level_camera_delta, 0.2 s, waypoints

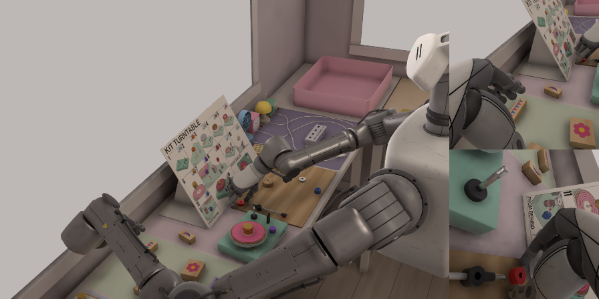R 5 1092 1480, -17 93 32, -88 0 -47, 17, tips 15 28 134, 17 74 135, 7 47 80, -11 43 71. L -266 948 1106, 48 86 16, 18 7 -98, 104, tips 9 10 133, 25 -112 135, 7 -113 135, -11 -113 131. Base. Camera 1114, -2 51 86, 100 5 0

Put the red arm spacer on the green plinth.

R500501500500500500499t500502500i500500500m500500500r500500500 L500500500 B500500500
